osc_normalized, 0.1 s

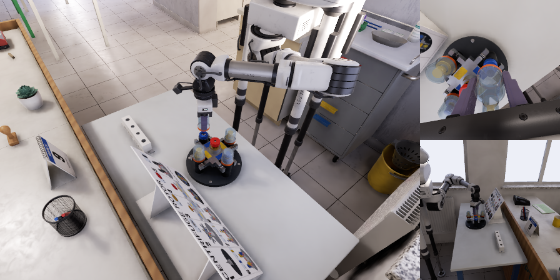R 569 -6 169, 0 0 -100, -68 -73 0, 41. Base. Camera 1035 432 774, -51 -44 -74, -68 74 2

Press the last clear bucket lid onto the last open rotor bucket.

[0.000, 0.000, 0.000, 0.000, 0.000, 0.000, 0.42, 0.000, 0.000, 0.000]
